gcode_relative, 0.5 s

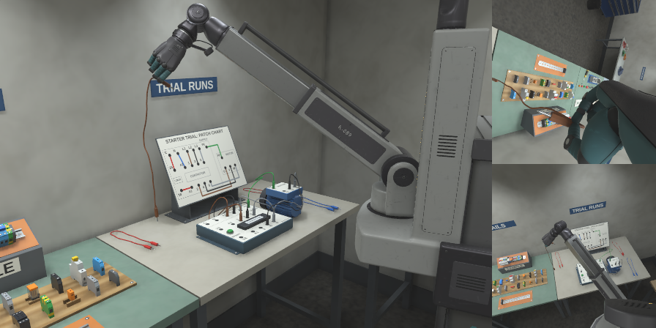R 736 251 606, 72 3 -70, -33 89 -31, 0, tips 17 41 103, 20 52 103, 7 33 76, -8 29 69, -18 31 61. Base. Camera -20 1228 667, 41 -87 -26, -91 -42 -1

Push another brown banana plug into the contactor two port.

G91 G1 X0.7 Y-3.2 Z0.2
M100 (base) -7.2 23.8 0.0
